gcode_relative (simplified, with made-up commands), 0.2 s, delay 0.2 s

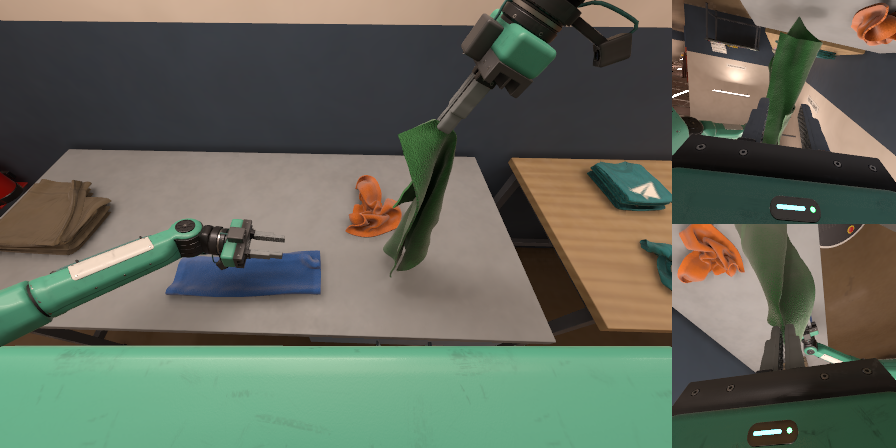R 463 -163 1326, -1 37 -93, -98 16 8, 4. L 443 141 999, -1 -99 -17, 100 -1 -1, 36. Base. Head 0 54. Camera 127 0 1538, 58 0 -81, 0 -100 0

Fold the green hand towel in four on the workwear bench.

T1 G91 G1 X0.0 Y0.0 Z0.0 A0.0 B0.0 C0.0 S0.0
